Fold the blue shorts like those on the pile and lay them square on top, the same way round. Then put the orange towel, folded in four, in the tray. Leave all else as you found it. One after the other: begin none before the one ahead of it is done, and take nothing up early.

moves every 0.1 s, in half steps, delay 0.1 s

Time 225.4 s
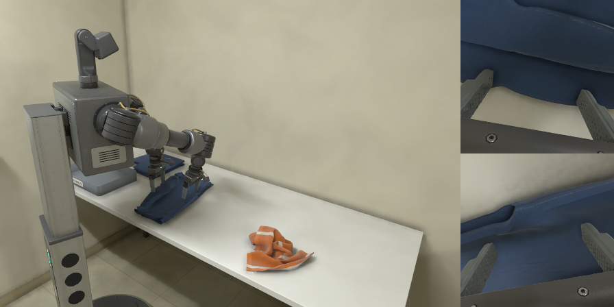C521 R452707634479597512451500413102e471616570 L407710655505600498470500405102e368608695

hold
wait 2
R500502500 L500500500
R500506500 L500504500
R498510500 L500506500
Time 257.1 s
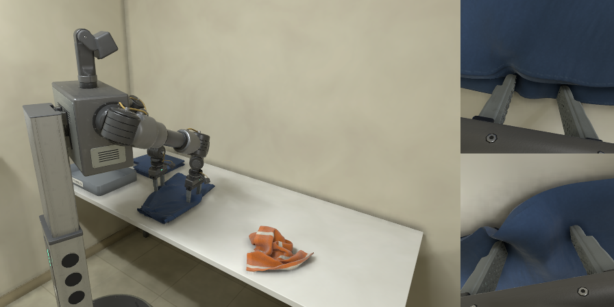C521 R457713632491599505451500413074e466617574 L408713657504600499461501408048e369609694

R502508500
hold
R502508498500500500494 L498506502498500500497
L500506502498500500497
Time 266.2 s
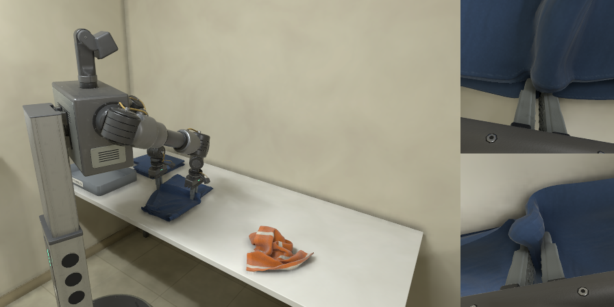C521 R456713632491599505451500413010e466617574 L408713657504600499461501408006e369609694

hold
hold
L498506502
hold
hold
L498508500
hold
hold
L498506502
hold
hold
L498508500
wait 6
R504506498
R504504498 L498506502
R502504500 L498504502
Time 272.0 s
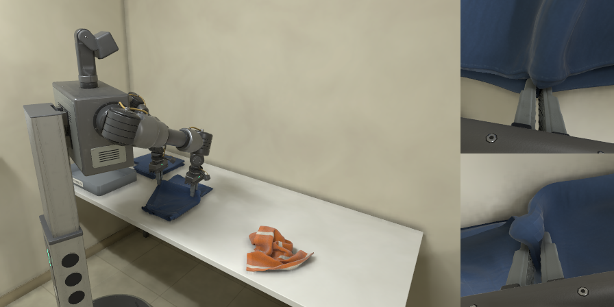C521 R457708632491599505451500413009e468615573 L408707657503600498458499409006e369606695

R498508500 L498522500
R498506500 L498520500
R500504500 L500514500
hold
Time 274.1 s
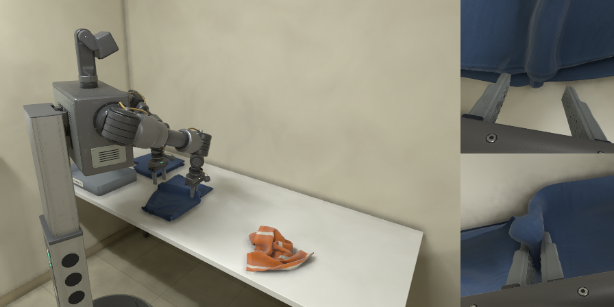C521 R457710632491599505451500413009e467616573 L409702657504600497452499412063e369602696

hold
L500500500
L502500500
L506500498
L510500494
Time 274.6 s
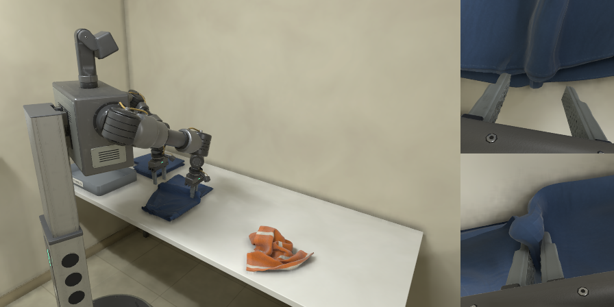C521 R456710632491599505451500413009e467616573 L409702657504600497452499412063e370602696

L516502493500500502500
L520506491500500502497
L520508489
L516512491502500502500
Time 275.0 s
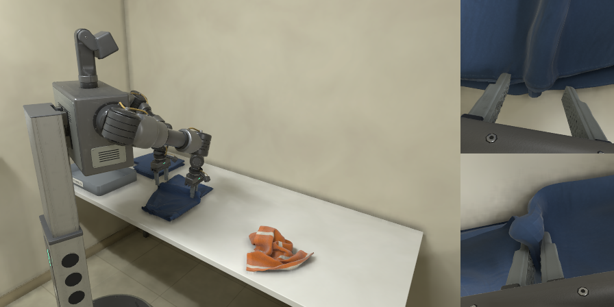C521 R457710632491599505451500413009e467616573 L412703655503600497452499412060e373602694

L514516493
L510520494500500500495
L506524496
L504526496
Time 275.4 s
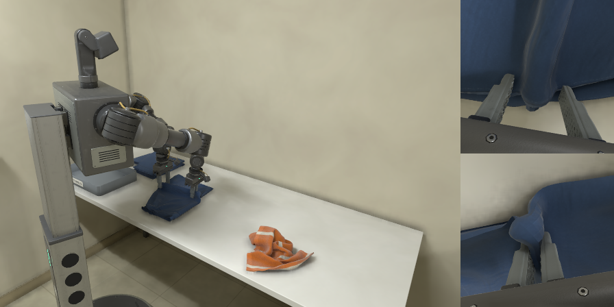C521 R457710632491599505451500413009e467616573 L415707654502600498452499412055e377606692

L502526498
L502522500
L500518500
L498514498
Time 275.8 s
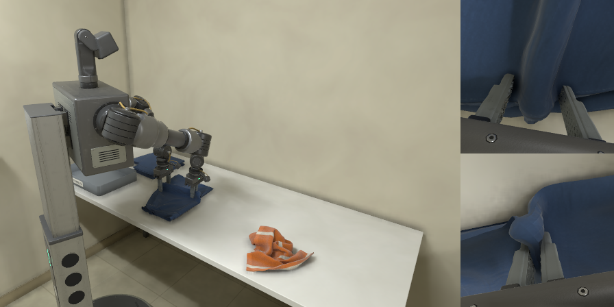C521 R457710632491599505451500413009e467616573 L416712653502600498452499412055e377608691

hold
L500502500
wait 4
L500504500
hold
hold
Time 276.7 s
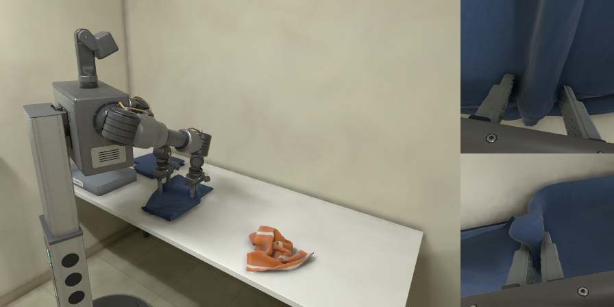C521 R456710632491599505451500413009e467616573 L416713653502600498452499412055e377610690

hold
L500504500500500500492
hold
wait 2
L498504500500500502495
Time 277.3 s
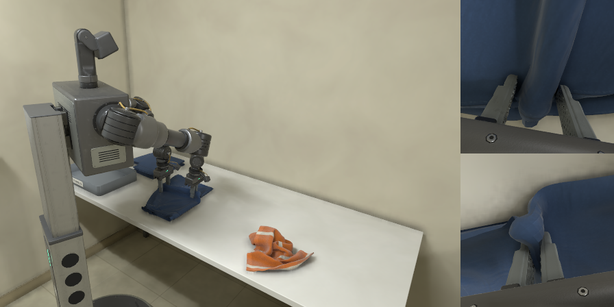C521 R456710632491599505451500413009e467616573 L416713653503600498452500412048e377610690

hold
L500504500500500500494
hold
L498504500498500500494
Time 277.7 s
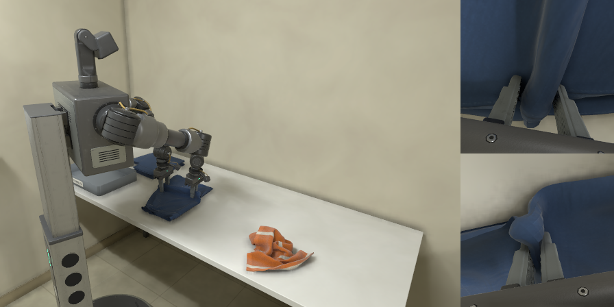C521 R457710632491599505451500413009e467616573 L416713653502600499452500412038e377610690

hold
L498504500500500502495
hold
L500504500500500500493
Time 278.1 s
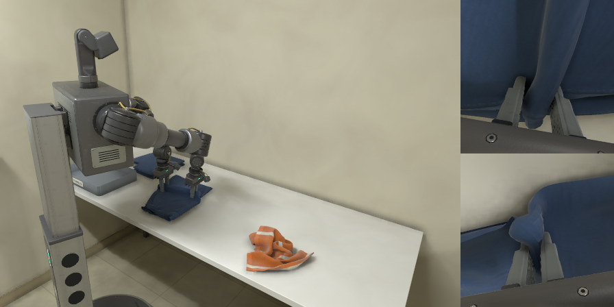C521 R457710632491599505451500413009e467616573 L416713653502600498452499412028e377610690

hold
L498504500500500500495
R500500500
L498504500500500502491
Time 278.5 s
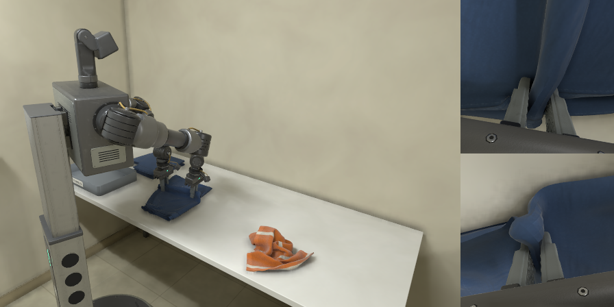C521 R456710632491599505451500413009e467616573 L416713653503600498452500412019e377610690

L498504500498500502491
L498504500498500500493
L498504500500500500493
L498504500500500500494
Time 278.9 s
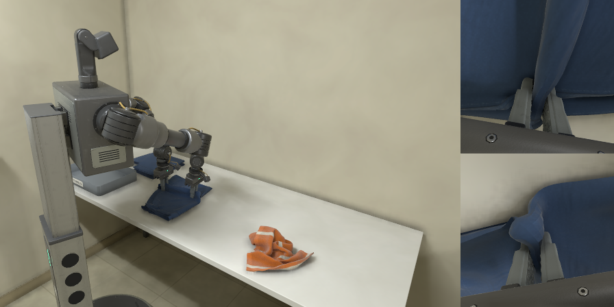C521 R457710632491599505451500413009e468616573 L416713653502600498452499412011e377610690

L500506500500500500494
L500504500500500500495
hold
hold
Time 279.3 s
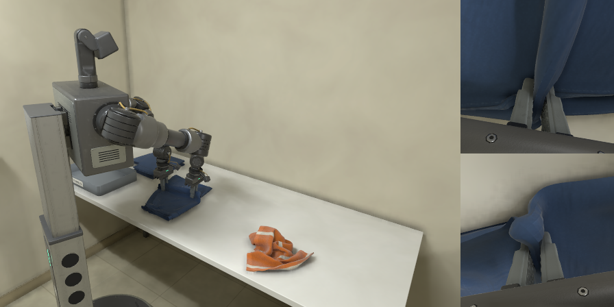C521 R456710632491599505451500413009e468616573 L416713653503600498452499412011e377610690

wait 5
R500494500 L500496502
R500486500498500498500 L500484502
R500476500 L500470502498500498500
R500468500498498498500 L500458502
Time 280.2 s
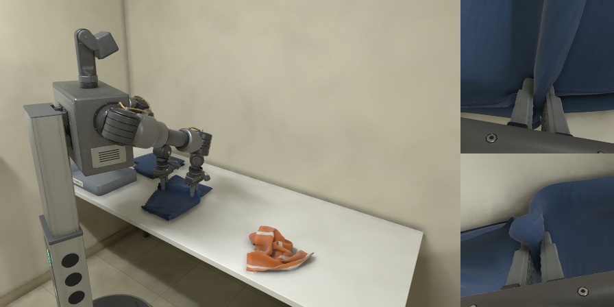C521 R456708632491600504451500413009e468615574 L416710653503600498452499412010e376608691

R500462498498498496500 L500450500498500496500
R498456496498498496500 L502444498
R500452496 L500442498500500498500
R500448496e520462501 L500442498500502498500
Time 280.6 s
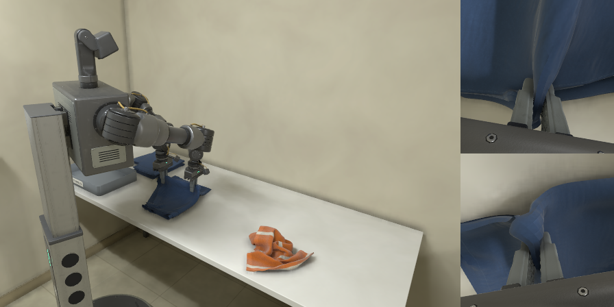C521 R456699631494600503452500412008e471610573 L416699654505600497452500412010e374601694

R498446494e522452501 L498442496
R496444494e520450503 L496442496
R494442492498502500500e518446501 L496442494
R496440490e518444499 L496442492
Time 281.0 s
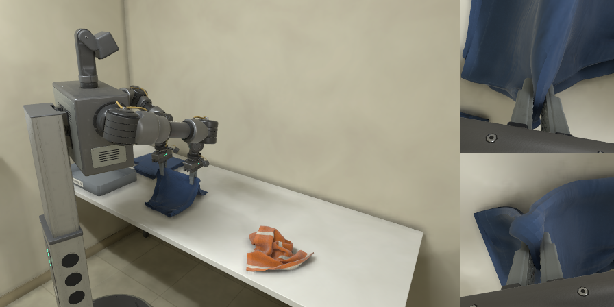C521 R456689631494600503452500412008e475602573 L415688653506600497451500413010e374595696

R496442490500502500500e518442497 L496444492500502500500
R494444488500502500500e516442497 L494446492
R493444486500504500500e514442495 L494446490500506500500e504456504
R491446484500506500500e514444493 L494448490500508502500e510444500
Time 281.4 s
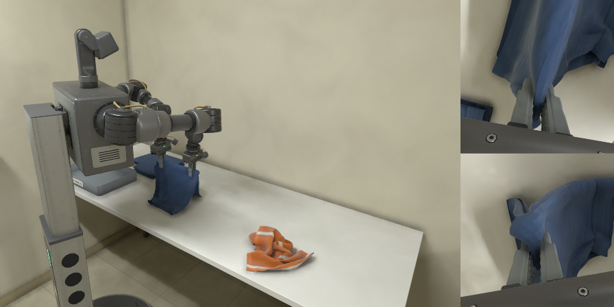C521 R454676628494600503450500414008e479588572 L414675651506600497450500414010e374585697

R489446480500508500500e514442491 L494446488500508502500e512434496
R487450475498510500500e512442490 L493448486500508500500e508444494
R485448473498510500500e508438490 L493448484500510500500e502452498
R483450473500508500500e506438488 L491452484498510500500
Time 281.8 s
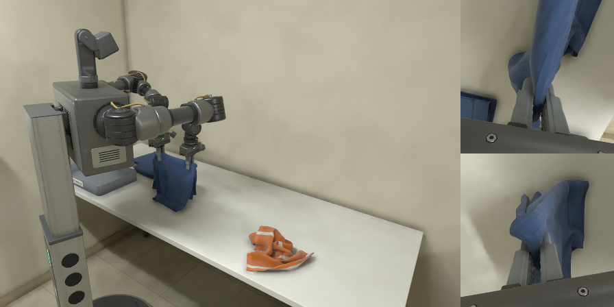C521 R452665623495600504444500417008e482576570 L413665648506600496444500417010e376573696

R483450471500508500500e509442484 L493452486500508500500
R483454469500510502500e509454484 L493452486500508500500e502450490
R483454469498512502500e509462482 L495452486500512502500e504438490
R485456469500514500500e505458484 L497456486500514502500e500448492
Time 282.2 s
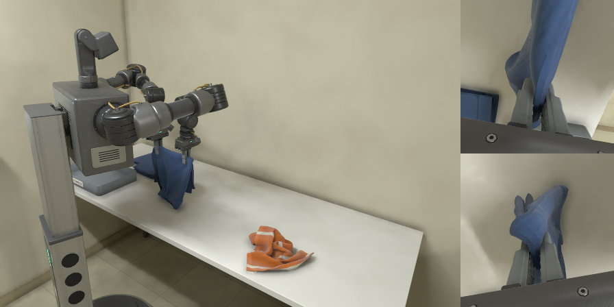C521 R448655618494600504438500421008e483565567 L411655645505600496439500421010e376563694

R485458469500516500500e501450484 L499458486500516500500e498458492
R483458467498516500500e503454482 L499458486500518500500e498464492
R483458467498518500500e505466482 L499458486500518500500e500466490
R483460467500518500500e507472480 L501460484500518500500e502466490
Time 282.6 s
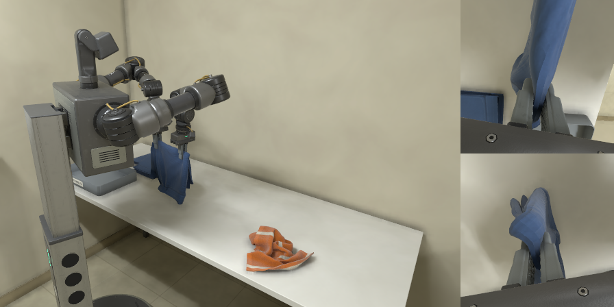C521 R445648612495600505431500428008e484558564 L411647643505600495431500428010e376557693

R483462465500518500500 L505462482500520500500
R485462463500518500500 L507462482500518500500
R484462461498518500500 L509462482498518500500
R484464461498518500500e499458480 L509464482498518500500
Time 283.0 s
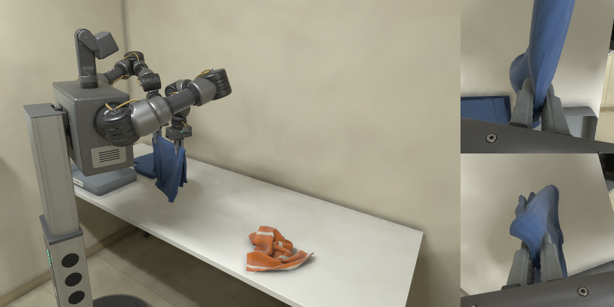C521 R442640605496600506422500438008e485552560 L412639640504600495422500438010e377551691

R481468463500518500500e493448480 L509468484500516500500
R485472467500516500500e495456480 L509472486500514500500
R487478473500512502500e499476484 L506478488500512500500
R493484482498508502500 L504486490500510500500
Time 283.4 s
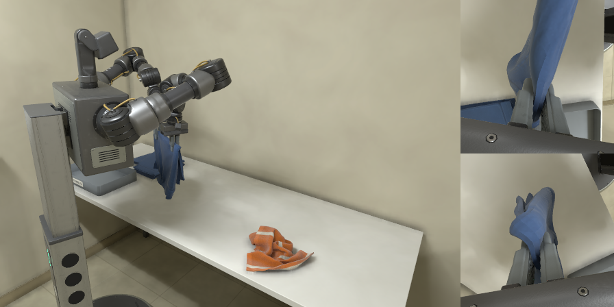C521 R439633598497600506415500447008e484544556 L414633636503600494415500447010e378545688

R496492490 L504492496
R498498498500502500500
hold
hold
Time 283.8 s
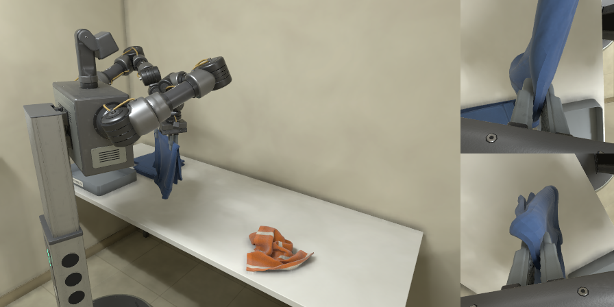C521 R438632596496600506414500450008e484542555 L415632636503600494414500450010e378544687

R500498498
hold
hold
R500498498
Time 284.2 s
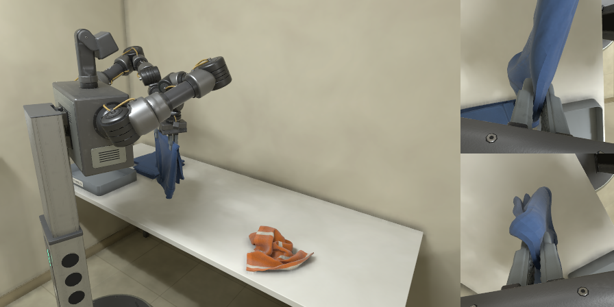C521 R438632596496600506414500450008e484542555 L415632636503600494414500450010e378544687

hold
hold
hold
hold
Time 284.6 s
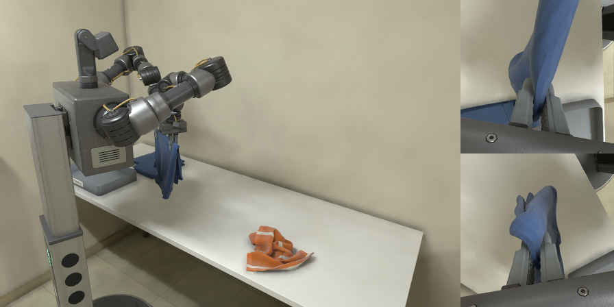C521 R438632596496600506414500450008e484542554 L415632636503600494414500450010e378544687

hold
hold
hold
hold
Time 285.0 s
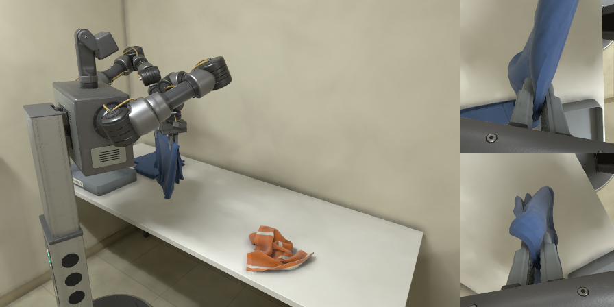C521 R438632596496600506414500450008e484542554 L415632636503600494414500450010e378544687

hold
hold
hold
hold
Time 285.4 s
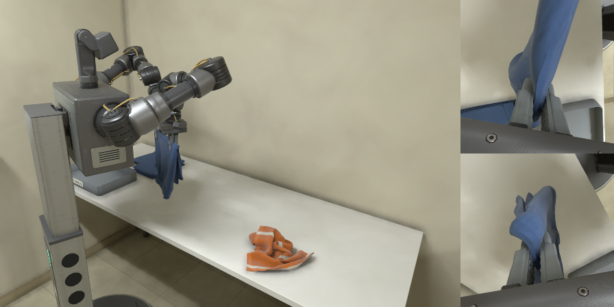C521 R438632596496600506414500450008e484542554 L415632636503600494414500450010e378544687

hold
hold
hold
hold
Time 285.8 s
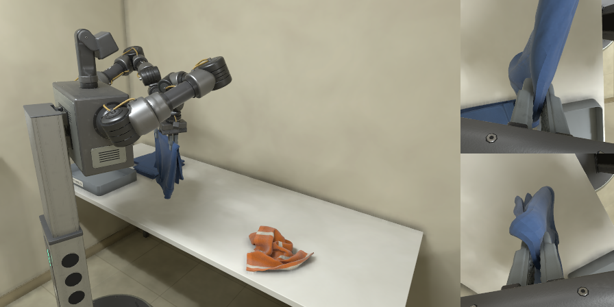C521 R438632596496600506414500450008e484542554 L415632636503600494414500450010e378544687

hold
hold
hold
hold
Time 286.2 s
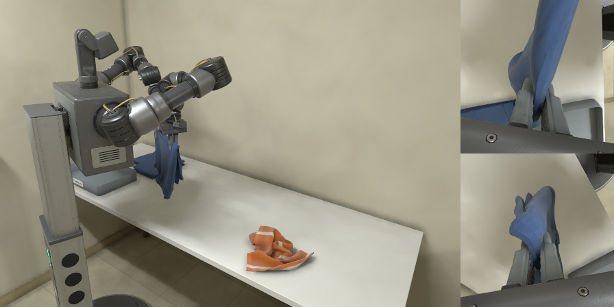C521 R438632596496600506414500450008e484542554 L415632636503600494414500450010e378544687

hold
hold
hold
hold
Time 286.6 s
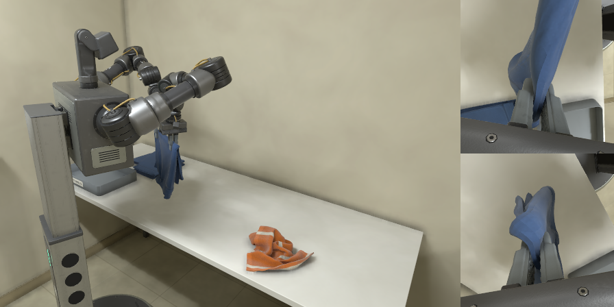C521 R438632596496600506414500450008e484542554 L415632636503600494414500450010e378544687

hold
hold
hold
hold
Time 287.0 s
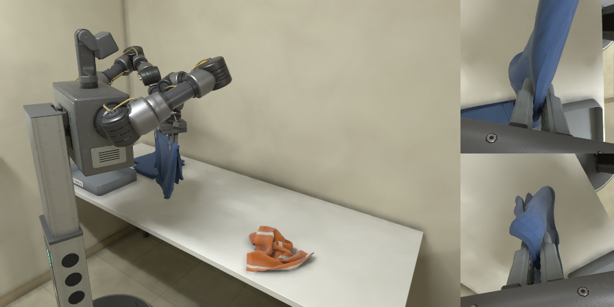C521 R438632596496600506414500450008e484542554 L415632636503600494414500450010e378544687

B500500501
B500500506
B499500514
L498498500 B498500524
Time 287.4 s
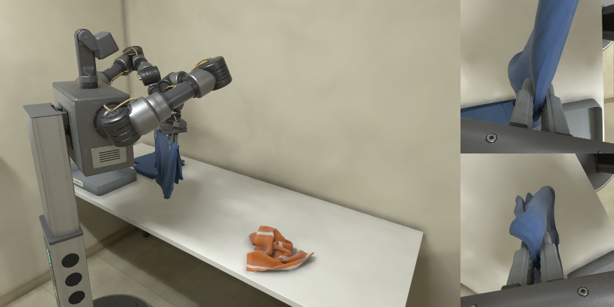C521 R437632597496600506414500448008e484542556 L413632636503600494414500448010e376544687

B497500532
R496498502 B497500540
B497500547
L496500500 B497500554
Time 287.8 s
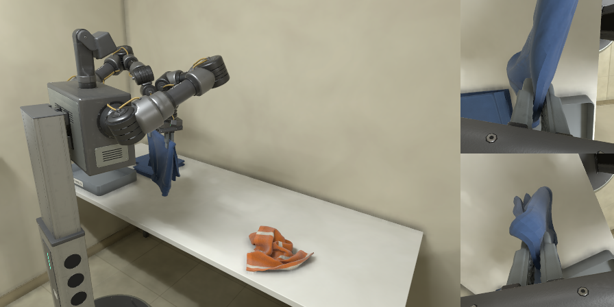C521 R431632603496600505420500441008e482542565 L404632640504600494420500441010e365544688

B496500561
B495500567
L498498500 B494500572
B494500576
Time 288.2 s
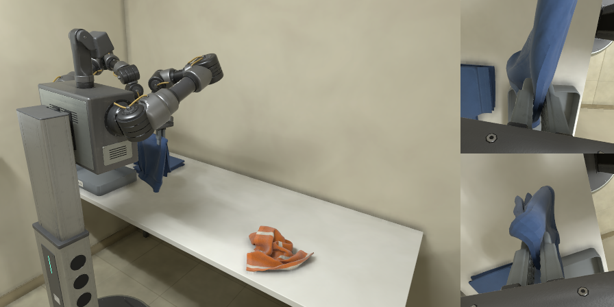C521 R419632614495600504432500427008e476542585 L385632646505600495432500427010e339544685

B494500580
L498498500 B494500583
R500498500 B494499585
B494499587
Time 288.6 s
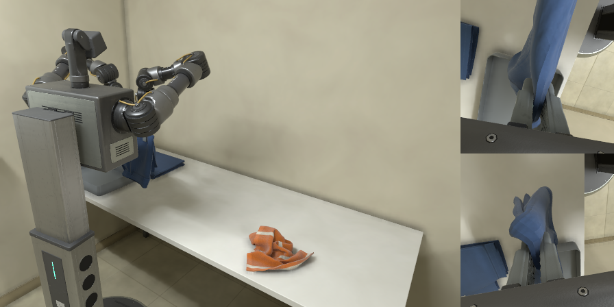C521 R397632625494600503453500412008e458542614 L356632647506600496453500412010e298544671

R498498498 B494499587
B494499585
B494499583
B494499582
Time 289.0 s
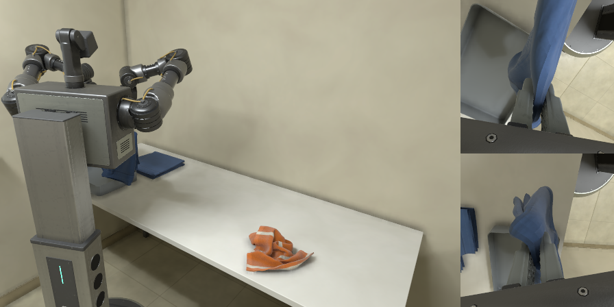C521 R377632630493600501473500404008e442542630 L332632642507600498473500404010e274544656

B494499579
B495499574
B495499570
B496499563
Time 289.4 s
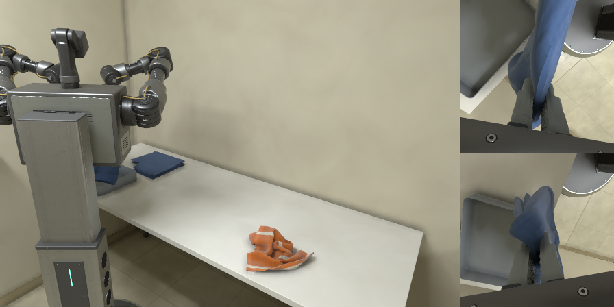C521 R356632630493600500496500400008e419542646 L310632632507600500496500400010e249544632

B496499557
R504500500 L504498500 B497500551
B497500544
B497500536
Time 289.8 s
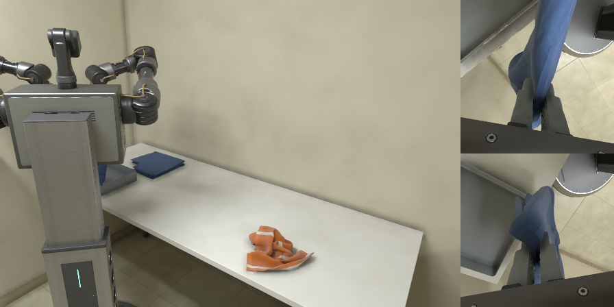C521 R342632627493600499512500401008e400542653 L296632621507600501512500401010e235544610

L502500500 B498500528
B499500520
R504498500 B499500511
L504498502 B502500504
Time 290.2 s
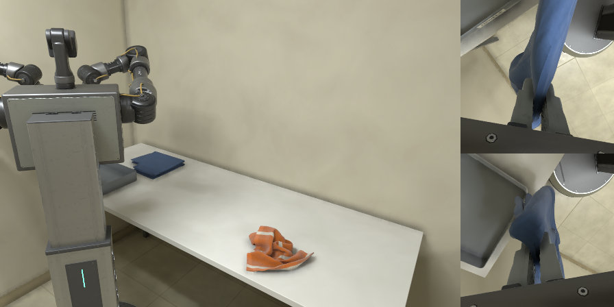C521 R335632625493600498519500402008e390542656 L290632616507600501520500402010e230544599

B512500500
B527500499
L498502508 B541500500
B552500501
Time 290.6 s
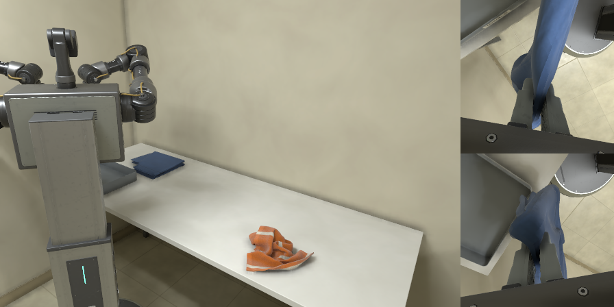C521 R333631633493600499519500402008e387542665 L288631624507600502520501402010e227544608

B558500502
B561500502
B559500502
B554500501
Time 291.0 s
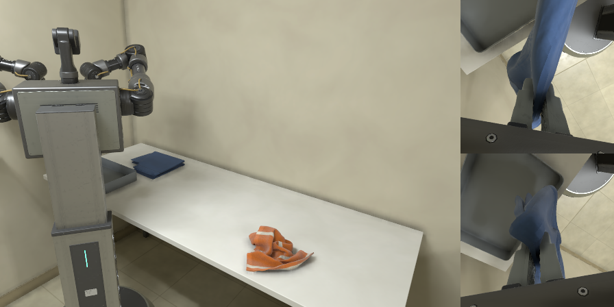C521 R326632656493600498520499402008e381542683 L281632647507600501520499402010e221544625

B544500501
B531500500
B517500500
B506500496
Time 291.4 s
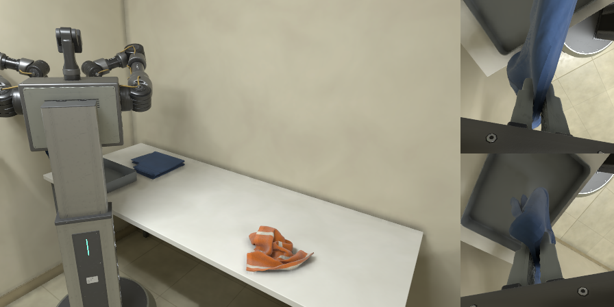C521 R320632673493600498520499402008e375542702 L275633664507600500520499402010e215544644

B502500488
R504496492 B503500475
R504500502 B507500462
L502502510 B510499451
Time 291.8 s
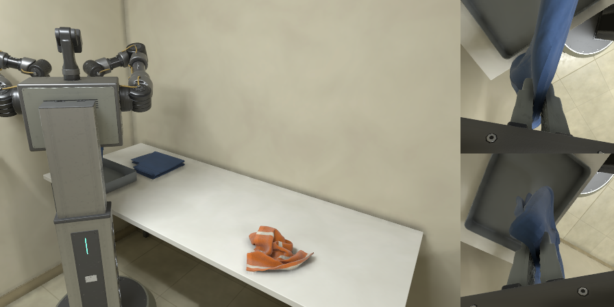C521 R324631672493600499516500401008e378542702 L279632665507600502516500401010e217544649

B512499443
R504500504 L504500504 B513499436
B515499429
B516499423
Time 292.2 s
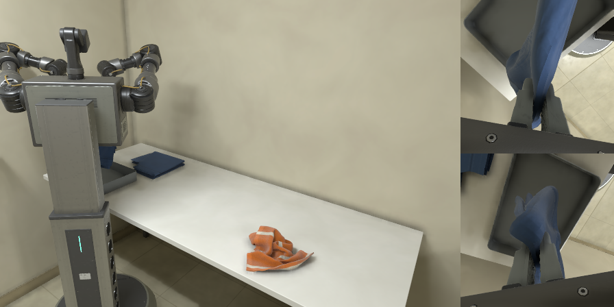C521 R342632681493600500495500400008e402542698 L296632683507600499495500400010e233544681

B516499421
B516499420
R502500500 B516499420
B516499421
